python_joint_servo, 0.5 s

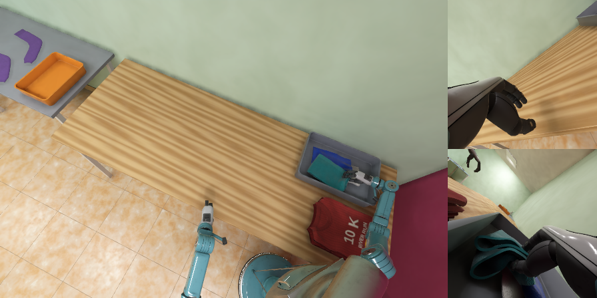R joints 13 44 48 59 95 -88 -82, 421 -593 64, 47 27 -84, 72 42 55, 5, tips 19 32 125, 22 54 127, 4 52 127. L joints 59 58 -45 109 60 -54 17, 578 249 162, 23 -12 -97, -86 43 -26, 37, tips 15 -21 124, 21 -73 126, 4 -73 125. Torso joints 262. Base. Camera 403 354 1296, 36 -26 -90, -45 -89 8
right.servo_j([0.228, 0.776, 0.843, 1.037, 1.652, -1.535, -1.425])
right.gripper.move(0.005)
right.move_thumb(0.019, 0.032, 0.125)
right.move_index(0.022, 0.054, 0.127)
right.move_middle(0.004, 0.052, 0.127)
left.servo_j([1.025, 1.015, -0.779, 1.908, 1.041, -0.950, 0.296])
left.gripper.move(0.037)
left.move_thumb(0.015, -0.021, 0.124)
left.move_index(0.021, -0.073, 0.126)
left.move_middle(0.004, -0.073, 0.125)
torso.move(0.262)
base.move(0.000, 0.000, 0.000)

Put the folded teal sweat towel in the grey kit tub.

right.servo_j([0.270, 0.794, 0.819, 0.945, 1.642, -1.523, -1.478])
right.gripper.move(0.000)
right.move_thumb(0.019, 0.067, 0.111)
right.move_index(0.018, 0.029, 0.115)
right.move_middle(0.004, 0.041, 0.120)
